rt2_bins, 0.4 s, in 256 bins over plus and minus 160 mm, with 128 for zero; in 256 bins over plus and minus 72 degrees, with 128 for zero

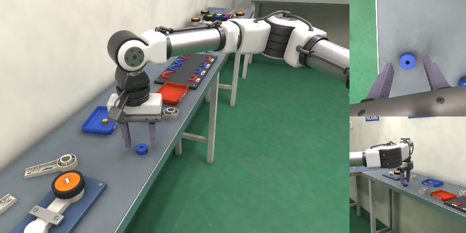R 758 -104 31, 0 0 -100, 99 13 0, 49. Camera 585 346 424, 16 -81 -56, -99 -17 -3

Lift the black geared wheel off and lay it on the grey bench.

0 157 174 163 128 128 128 82
